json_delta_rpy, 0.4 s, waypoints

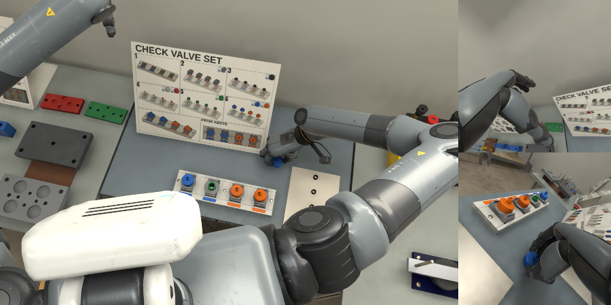R 419 -308 30, -1 0 -100, 17 98 0, 26, tips 17 24 123, 25 66 125, 6 67 124, -13 40 64. L 625 47 506, 0 0 -100, -100 0 0, 96, tips 17 13 122, 29 -106 123, 6 -107 125, -18 -107 121. Camera 24 -73 1032, 41 -9 -91, -21 -98 0

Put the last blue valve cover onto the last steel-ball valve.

{"right": {"position": {"x": -13.7, "y": 62.9, "z": 35.5}, "rotation": {"roll": 0.0, "pitch": 0.0, "yaw": -4.7}, "grip": 0.12, "thumb": {"thumb_x": 3.9, "thumb_y": 33.0, "thumb_z": -10.9}, "index": {"index_x": -2.0, "index_y": -19.0, "index_z": -5.9}, "middle": {"middle_x": 0.0, "middle_y": -16.1, "middle_z": -5.9}, "ring": {"ring_x": 0.0, "ring_y": 0.0, "ring_z": -4.1}}, "left": {"position": {"x": -0.2, "y": 0.1, "z": 0.1}}}
